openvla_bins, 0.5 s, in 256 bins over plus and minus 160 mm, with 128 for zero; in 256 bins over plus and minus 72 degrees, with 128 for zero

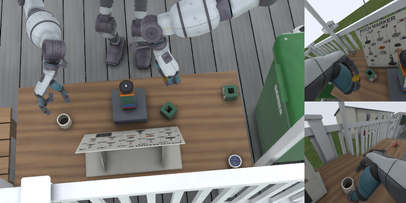R -417 18 1816, 35 74 58, -82 54 -20, 48, tips 22 11 154, 21 105 154, 9 54 93. L 58 -102 1743, 1 36 93, -65 -71 28, 21, tips 21 -37 153, 34 -78 154, 9 -79 154. Camera 1804, -1 -36 -93

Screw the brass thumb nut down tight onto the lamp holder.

128 128 128 128 128 128 104 128 128 128 128 128 128 128 128 128 57 127 70 128 131 134 13 129 127 127 128 128 128 128 127 129
